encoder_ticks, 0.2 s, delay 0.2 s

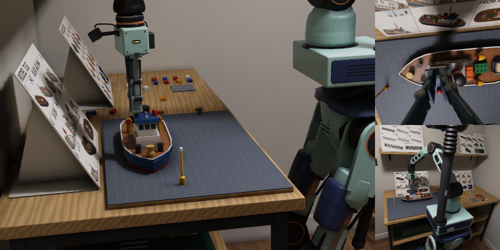R joints -8 43 14 85 -12 53 17, 569 175 965, 0 0 -100, 17 -99 0, 11. Torso joints 416. Base. Camera 646 1596 1321, -13 -95 -28, -99 15 -4
1953,2543,2213,3016,1907,2653,2241,11,416,0,0,2048

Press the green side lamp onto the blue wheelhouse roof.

1953,2546,2212,3017,1906,2647,2242,0,416,0,0,2048
